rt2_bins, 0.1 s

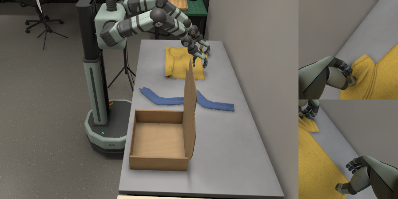R 613 -125 844, 0 0 -100, 100 0 0, 50, tips 12 8 104, 18 71 105, 4 71 105, -11 71 102. L 685 129 793, 0 0 -100, -100 0 0, 13, tips 13 -29 103, 17 -53 104, 4 -55 104, -10 -52 102. Base. Camera 338 -1561 1702, -3 78 -63, 100 3 0

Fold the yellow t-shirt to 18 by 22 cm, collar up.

0 128 128 128 128 128 128 97 128 128 128 128 128 128 128 128 128 128 128 128 127 128 128 128 128 128 255 129 119 123 128 133 125 128 131 127 128 128 128 128 128 128
